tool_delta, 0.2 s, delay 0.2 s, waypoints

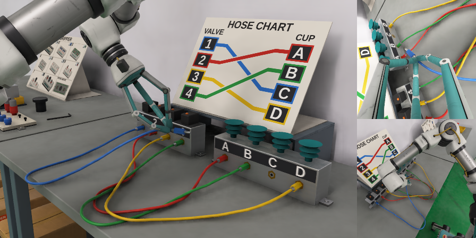R -24 284 875, 60 76 -25, -70 65 30, 0, tips 0 -3 196, 7 1 200, -6 0 200. Base. Camera 1230, 0 29 96, 100 -1 0

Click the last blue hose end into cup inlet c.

R536420602498466458574t500531484i451475466m550474465 B500501500
